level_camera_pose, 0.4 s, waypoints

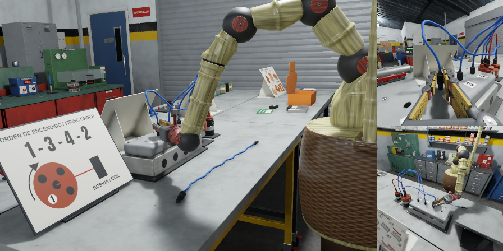R -137 310 1389, -44 0 90, 90 0 44, 18. Base. Camera 480, -1 22 98, 100 4 0
R466578597456500590590500544018 B500500500

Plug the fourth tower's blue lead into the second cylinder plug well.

R466581597456500590590500544000
